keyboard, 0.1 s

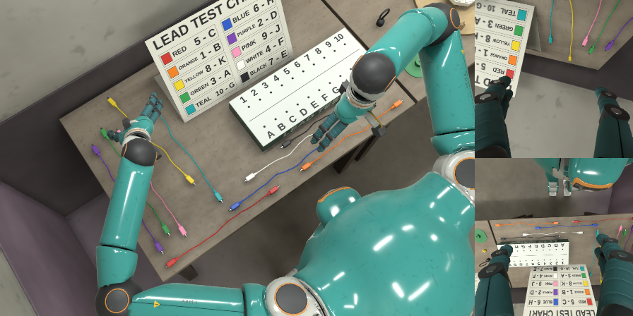R 232 957 398, 0 100 0, -81 0 -58, 126, tips 0 -75 146, 12 74 147, -12 74 147. L -270 1099 481, -25 69 68, -81 24 -54, 126, tips 0 75 145, 12 -74 147, -12 -74 147. Base. Camera 1351, 0 95 32, 100 0 0

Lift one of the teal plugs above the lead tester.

L> a3 f11 s13 k4 q2 l1
